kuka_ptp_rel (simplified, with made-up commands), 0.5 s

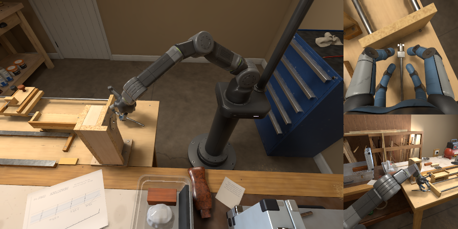R joints 90 55 50 67 106 -68 38, 232 -670 905, -23 -49 -84, -37 84 -39, 44, tips 0 -30 147, 31 0 147, 0 30 147, -30 0 146. Camera 794 -387 1560, -65 -2 -76, -3 100 1

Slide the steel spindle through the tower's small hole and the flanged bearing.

PTP_REL {A1 -0.27, A2 1.55, A3 -0.93, A4 -0.84, A5 -0.79, A6 1.00, A7 -0.41}
